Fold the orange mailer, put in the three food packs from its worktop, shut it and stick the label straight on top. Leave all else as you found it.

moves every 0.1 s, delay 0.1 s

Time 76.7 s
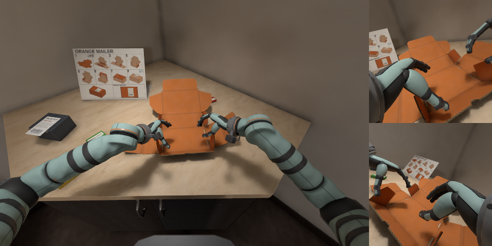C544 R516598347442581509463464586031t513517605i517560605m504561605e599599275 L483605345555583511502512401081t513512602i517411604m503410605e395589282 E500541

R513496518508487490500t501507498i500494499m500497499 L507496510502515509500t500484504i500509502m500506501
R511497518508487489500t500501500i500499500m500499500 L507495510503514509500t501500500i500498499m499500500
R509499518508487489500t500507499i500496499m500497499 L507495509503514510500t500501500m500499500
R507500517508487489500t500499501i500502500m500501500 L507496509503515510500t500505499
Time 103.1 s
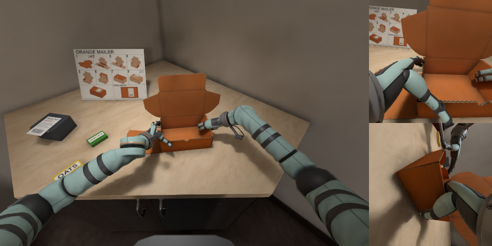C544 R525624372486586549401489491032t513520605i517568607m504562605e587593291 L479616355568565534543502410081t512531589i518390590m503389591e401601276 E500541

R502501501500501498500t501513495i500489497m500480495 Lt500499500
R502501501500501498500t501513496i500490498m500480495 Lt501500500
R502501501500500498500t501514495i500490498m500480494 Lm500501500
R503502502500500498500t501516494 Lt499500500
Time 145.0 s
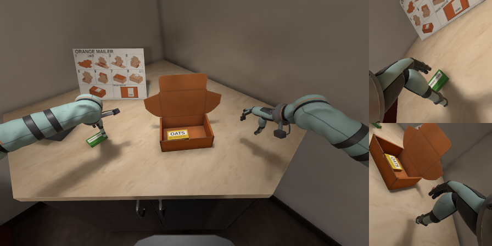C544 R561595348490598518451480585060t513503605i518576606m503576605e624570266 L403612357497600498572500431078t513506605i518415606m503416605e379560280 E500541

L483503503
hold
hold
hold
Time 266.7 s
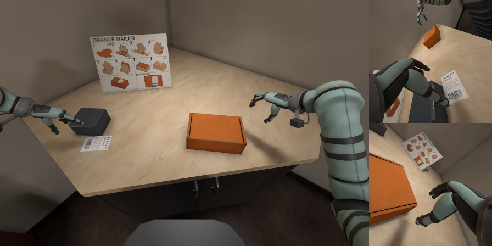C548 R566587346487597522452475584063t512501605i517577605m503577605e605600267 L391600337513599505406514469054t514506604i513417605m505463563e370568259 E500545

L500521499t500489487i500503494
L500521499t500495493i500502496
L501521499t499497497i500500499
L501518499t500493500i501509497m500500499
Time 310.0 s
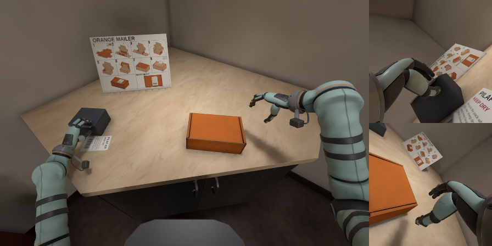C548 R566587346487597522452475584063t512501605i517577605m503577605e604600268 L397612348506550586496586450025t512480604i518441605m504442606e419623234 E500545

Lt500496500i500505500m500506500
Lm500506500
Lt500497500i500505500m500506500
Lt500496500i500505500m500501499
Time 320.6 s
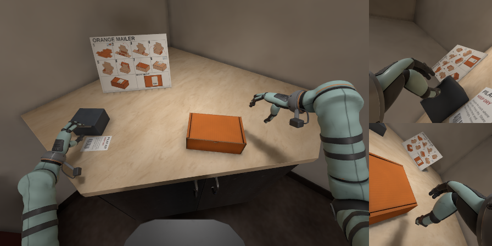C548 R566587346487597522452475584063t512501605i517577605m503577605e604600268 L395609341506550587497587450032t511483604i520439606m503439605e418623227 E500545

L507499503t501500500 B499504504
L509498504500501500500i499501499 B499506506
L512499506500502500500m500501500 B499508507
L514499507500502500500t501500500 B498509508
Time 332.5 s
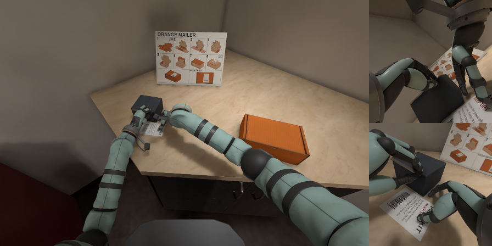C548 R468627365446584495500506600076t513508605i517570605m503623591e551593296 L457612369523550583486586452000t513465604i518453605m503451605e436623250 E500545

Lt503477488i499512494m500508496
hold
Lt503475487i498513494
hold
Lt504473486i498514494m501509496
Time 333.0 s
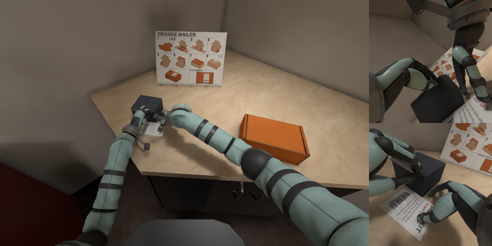C548 R468627365446584495500506600076t513508605i517570605m503623591e551593296 L457612368524550583486586452000t513465604i517453604m503451605e435623250 E500545

Lt504472485
L499495495t504471484
Lt504470483i502514493m500509495e496499500
L499494495t505469482i502515493
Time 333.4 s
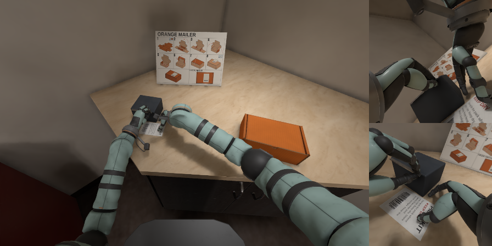C548 R468627365445584495500506600076t513508605i517570605m503623591e551593296 L457612368524550583486586452000t513465604i515454604m504452605e435623250 E500545

hold
L500493495t504467480i496515492
Lt504466479i500515492m501509496
L500495498t504472482i499516491
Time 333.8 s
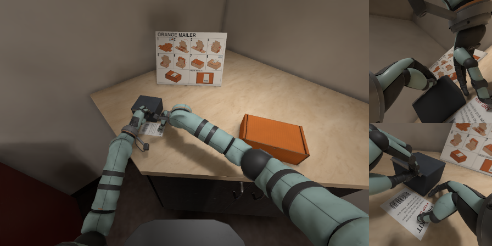C548 R468627365446584495500506600076t513508605i517570605m503623591e551593297 L456611368524550583486587452000t512456601i518457603m503457602e435623250 E500545

L500498501t505478486i498515492
L500499501t506478486
L500498500t506477485i498515492
L500497498t506476483i498516491m500507497
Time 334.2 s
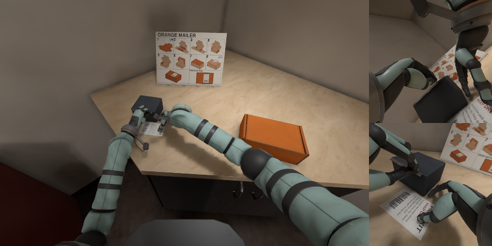C548 R468627365446584495500506600076t513508605i517570605m503623591e551593297 L456610368524550583486586452000t512455601i518458603m504456602e435623250 E500545

L500496497t506475483
Lt506475482i498517490
Lt506478485i498515492
Lt504486491i499509496m501504499
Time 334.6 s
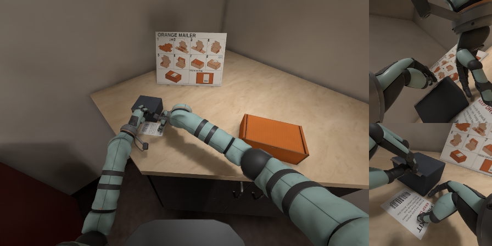C548 R468627365446584495500506600076t513508605i517570605m503623591e551593297 L456610368524550583486587452000t511452599i518460602m502457602e435623250 E500545

Lt503494496i500504499m501502500
Lt501502500i500499502m501499501
Lt499511505i500493504m501496502
Lt499511504i500494502
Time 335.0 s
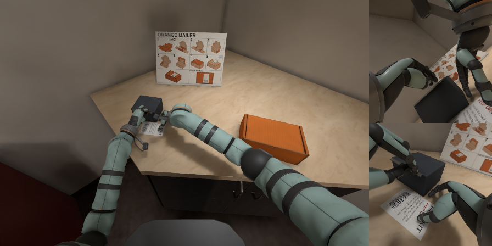C548 R468627365446584495500506600076t513508605i517570605m503623591e551593297 L456610368524550583486586452000t512451598i519459604m503457603e435623250 E500545

Lt499510504i501496501
L502500496t498513504i501494501m500495501
L504502494t498520505i502490503m500492502
L505504495t497525505i502487503m500489502
L505504497t497524505
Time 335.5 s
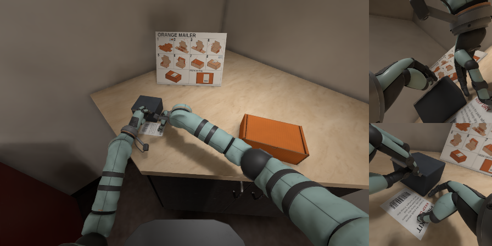C548 R468627365446584495500506600076t513508605i517570605m503623591e551593297 L457611367524550583486586452000t512457599i520454605m503454604e436624248 E500545

L503502499t499514502
Li499498500
Lt501501501
Lt501500501i498500499
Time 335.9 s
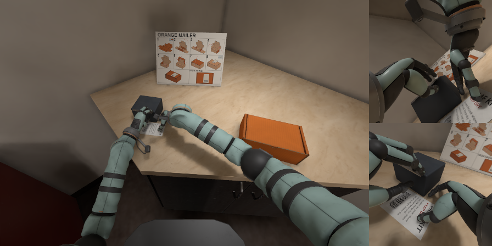C548 R468627365446584495500506600076t513508605i517570605m503623591e551593297 L458612367524550583486586452019t510476603i521445607m503445605e435624248 E500545

Lt501500501i498500499
Lt501500500
hold
Lt502499501i499501500
Lt501499501
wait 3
L487498502
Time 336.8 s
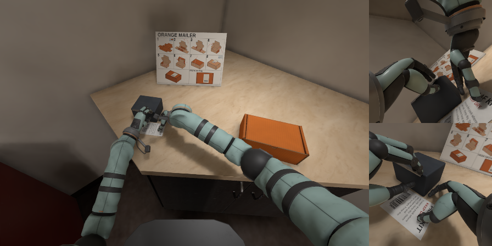C548 R468627365446584495500506600076t513508605i517570605m503623591e551593297 L458612367524550583486586452018t512476605i518446606m503445605e435624248 E500545

L473498506
L468498507500499500500
L469498507
L472498508
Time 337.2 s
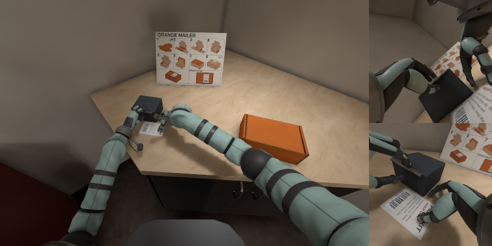C548 R468627365445584495500506600076t513508605i517570605m503623591e551593297 L448612369523550583486586452018t512476605i518446606m503445605e425622250 E500545

L476498509
L486498510
L496498510500499500500
L500498508
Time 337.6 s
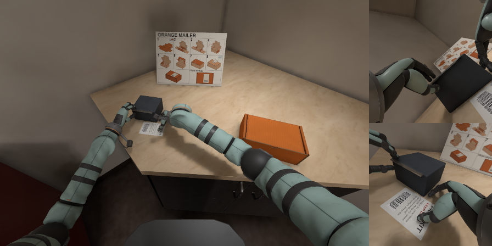C548 R469627365446584495500506600076t513508605i517570605m503623591e551593297 L438612373523550583487586452018t512476605i518446606m503445605e409616255 E500545

L501498505
L501498503
L501498504
L501498505
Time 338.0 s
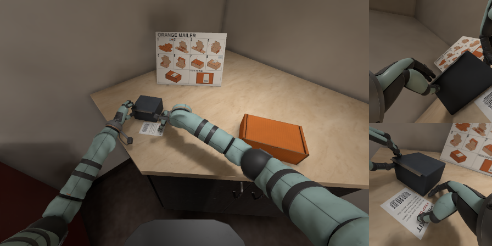C548 R468627365446584495500506600076t513508605i517570605m503623591e551593297 L438612376522550584487586451018t512477605i518446606m503445605e408615258 E500545

Lt500499499
L503499495
L505498486t500498499
L513498482t500499500
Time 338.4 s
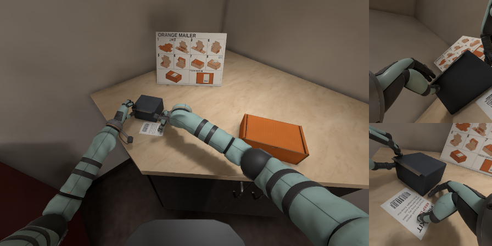C548 R469627365446584495500506600076t513508605i517570605m503623591e551593297 L438612376522550583487586451018t513476604i518446606m503445605e411616256 E500545

L521497483
L526497486
L529499489t500501500e537511492
L531499491e536508493
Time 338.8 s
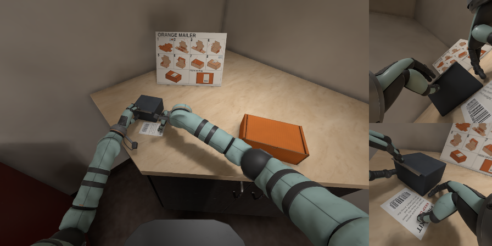C548 R469627365446584495500506600076t513508605i517570605m503623591e551593297 L445612370522550584487586451017t513475604i518446606m503445605e422621251 E500545

L529499491e531505494
L517498494e518502496
Le505500500
hold
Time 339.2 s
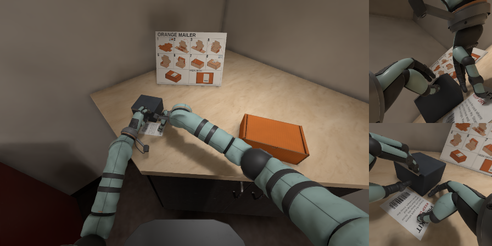C548 R468627365445584495500506600076t513508605i517570605m503623591e550593297 L456612367522550584487586451018t513476604i518446606m503445605e435624248 E500545

L500499499
hold
hold
R498500499 L501498503
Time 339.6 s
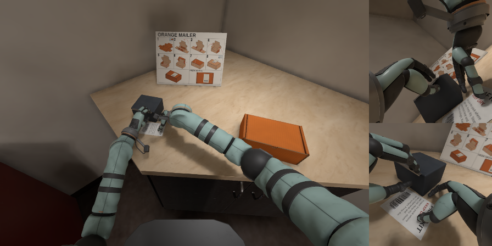C548 R468627365446584495500506600076t513508605i517570605m503623591e551593297 L456612367522550584487586451018t513476604i518446606m503445605e436624248 E500545

R496501499 L501498506500501500500
R497500499 L501498507
L502499506
L502499503
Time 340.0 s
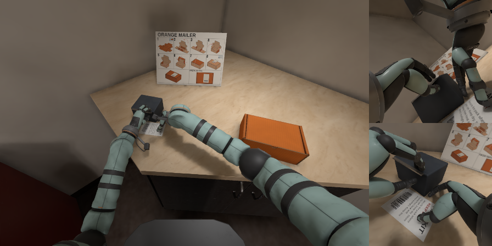C548 R467627365446584495500506600076t513508605i517570605m503623591e549593297 L456612370523550583487586451018t513476604i518446606m503445605e434623251 E500545

hold
hold
hold
Lt500498500i500505499m500503500
Lt500496500i500507499m500505500
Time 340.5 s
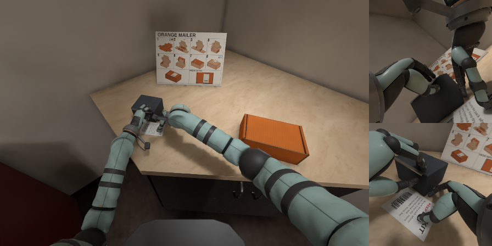C548 R467627365446584495500506600076t513508605i517570605m503623591e549593297 L457612370523550583487586451018t513476604i518446606m503445605e434623252 E500545

Lt500496500m500506500
Lt500496500i499500500m500506500
Lt500496500i500499500m500501500
Lt500496500m500500499
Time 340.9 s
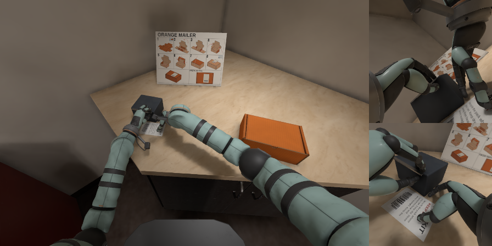C548 R467627365446584495500506600076t513508605i517570605m503623591e549593297 L457612370523550583487586452010t513472604i518450606m503450606e434623252 E500545

Lt500496500
Lt500496500
Lt500496500
Lt500496500
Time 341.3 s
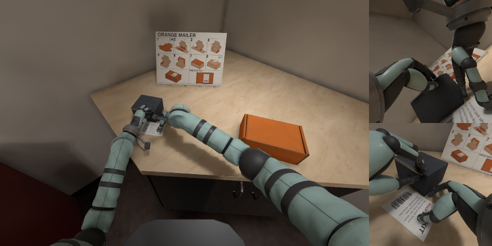C548 R467627365446584495500506600076t513508605i517570605m503623591e549593297 L457612370523550583487586451006t513467604i518449606m503449606e434623252 E500545

Lt500494498i499505499m500503499
Li499506498
Lt500493497i500507498m500505498
Lt501492497
Lt501491497i500507498
Lt501490496m501505498
Lt501489496i499507498m501506498
Lt501488495i499508497
L500498499
L500497498t501486494i499509496m500507497
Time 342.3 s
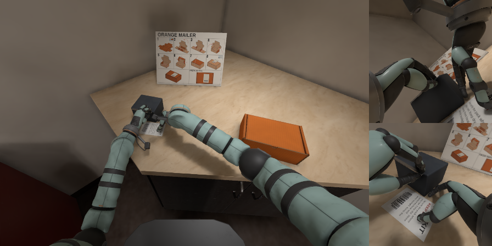C548 R467627365446584495500506600076t513508605i517570605m503623591e549593297 L457612370523550583487587452001t513465604i518451605m504450605e434623252 E500545

L500496497
L500495497t502484493i500510496
Lt502483492m500507497
L500495496t502481492i500510496
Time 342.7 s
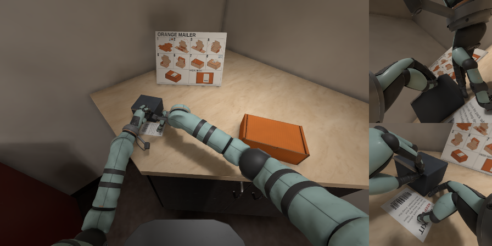C548 R467628365445584495500506600076t513508605i517570605m503623591e549593296 L457612370523550583487586451001t513465604i518453605m504451605e434623251 E500545

Lt502480491i499510496m500507497
L500495496t502479490i499511496
Lt503478489m500507496
L500495496t503477488i499511495m501508496
hold
Lt503475487i499512494
L500495496t503474486i499513494m500508496
hold
Lt503472485i499513494m500509496
Lt504471484i499514494
L499494495t504470483i499514493m500509495
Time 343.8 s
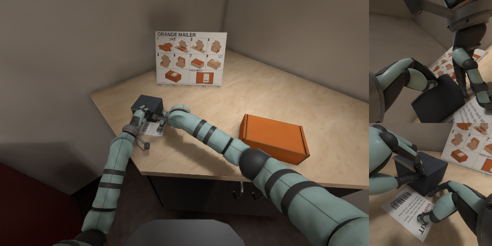C548 R467628365446584495500506600076t513508605i517570605m503623591e549593296 L456612369523550583487586451000t513466604i517454604m504452605e435623250 E500545

hold
L499493496t504468481i503515493m500509495
L498493495t505467480
L498492495t505466479i502515493
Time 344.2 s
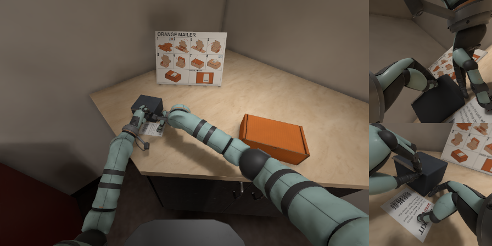C548 R467628365445584495500506600076t513508605i517570605m503623591e549593296 L456612369523551583486586451000t513466604i514456603m503453604e435623250 E500545

Lt505465478i502516492m501509495
L498492495t505464477
Lt504463476
L499492495t504462475
Lt504461473
hold
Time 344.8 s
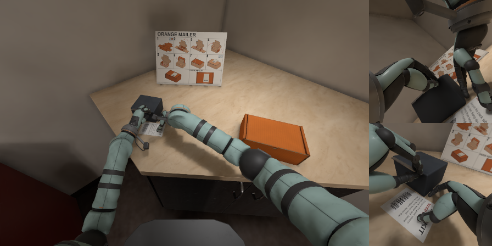C548 R467628364445584495500506600076t513508605i517570605m503623591e549593295 L456611369523551583487586451000t514467605i518456604m504454604e435623249 E500545

Lt505460471i498517490m500509495
hold
hold
Lt505461472i499518490
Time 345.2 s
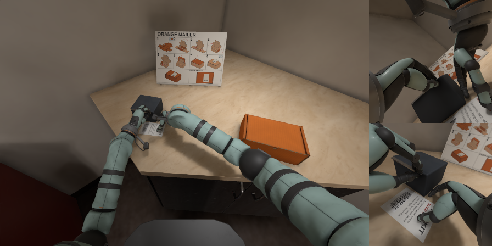C548 R467628364445584495500506600076t513508605i517570605m503623591e549593295 L456611369523551583487586451000t514466604i518456604m503454604e435623249 E500545

L498492495
hold
L498492495
L498491495
